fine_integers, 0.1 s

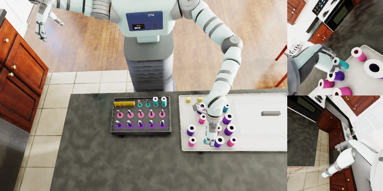R 328 -357 466, 0 0 -100, 83 -56 0, 81, tips 13 -10 103, 18 89 104, 3 90 105. L 674 278 103, 0 0 -100, -100 1 0, 20, tips 12 -24 104, 18 -56 105, 3 -57 105. Base. Camera 952 82 1046, -47 -9 -88, -2 100 -10
32765,-35656,46575,-27752,-14661,-12,8060,1261,-1033,10330,1783,8897,10428,339,8962,10529,67355,27833,10270,22107,-22302,22,1991,1244,-2395,10406,1825,-5616,10535,342,-5675,10470,0,0,0

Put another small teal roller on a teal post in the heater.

32725,-35680,46578,-27753,-14662,-19,8060,1258,-1031,10331,1785,8896,10429,337,8960,10529,67045,27427,14812,21710,-22681,8,491,1343,-3266,10206,1702,-4836,10316,349,-5424,10378,-2,-14,-4
